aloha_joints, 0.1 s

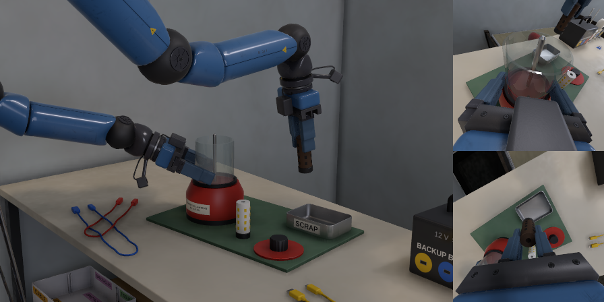R joints -3 39 58 0 -86 -165, 696 -184 208, 19 1 -98, -21 -98 -5, 29. L joints -12 4 71 65 -27 -74, 591 16 118, 71 -57 -41, -63 -78 0, 94. Torso joints 800. Base. Camera -302 -1194 570, 59 76 -26, 79 -62 0
[-0.201, 0.070, 1.245, 1.135, -0.478, -1.296, 1.00, -0.050, 0.675, 1.019, 0.002, -1.500, -2.879, 0.31, 0.800, 0.000, 0.000, 0.000]

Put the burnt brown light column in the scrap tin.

[-0.201, 0.073, 1.229, 1.120, -0.478, -1.291, 1.00, -0.022, 0.711, 0.891, 0.008, -1.403, -2.882, 0.00, 0.800, 0.000, 0.000, 0.000]
